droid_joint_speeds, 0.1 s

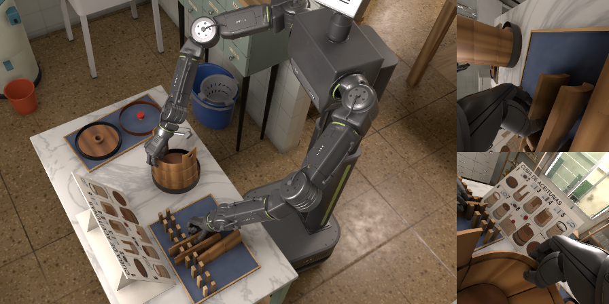R joints 79 21 -122 69 48 -21 63, 623 -71 167, 4 5 -100, 90 42 6, 8, tips 13 29 104, 20 50 105, 5 50 105, -8 36 47, -19 35 43. L joints 63 32 -116 61 85 -8 -62, 584 209 62, 52 28 -81, -10 96 27, 10, tips 13 -28 104, 20 -51 105, 5 -50 105, -8 -34 56, -18 -33 50. Torso joints 923. Base. Camera 836 906 1637, -26 -52 -82, -92 38 6

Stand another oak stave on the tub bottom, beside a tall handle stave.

[0.00, 0.00, 0.00, 0.00, 0.00, 0.00, 0.00, 0.59, 0.000, -0.047, 0.000, 0.000, 0.051, 0.000, 0.000, 0.061, 0.000, 0.000, -0.010, 0.001, 0.000, 0.000, 0.000, 0.00, 0.00, 0.00, 0.00, 0.00, 0.00, 0.00, 0.93, 0.001, 0.046, 0.001, 0.000, 0.000, 0.000, 0.000, 0.000, 0.000, 0.000, 0.000, 0.000, 0.000, 0.000, 0.000, 0.000, 0.000, 0.000, 0.00]
